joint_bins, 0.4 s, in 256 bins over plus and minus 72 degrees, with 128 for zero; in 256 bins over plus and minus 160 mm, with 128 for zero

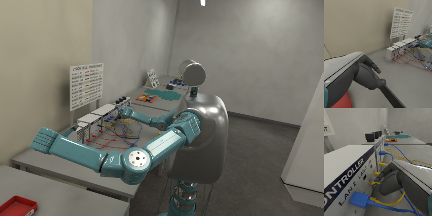R joints 41 12 -13 71 -30 -74 121, 669 -382 48, 70 -6 -71, -8 -100 0, 0, tips 15 39 123, 16 58 125, 7 45 63. L joints 65 65 -39 66 118 -82 -11, 515 402 233, -23 -63 -74, -94 34 0, 12, tips 15 -28 125, 15 -66 125, 6 -43 74. Torso joints 296. Base. Camera 50 1013 694, 17 -94 -31, -97 -22 14

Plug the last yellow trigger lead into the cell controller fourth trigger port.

128 128 128 127 128 128 128 0 128 128 128 128 128 128 128 128 128 128 128 128 128 128 128 128 32 128 128 128 128 128 128 128 128 128 128 128 128 128
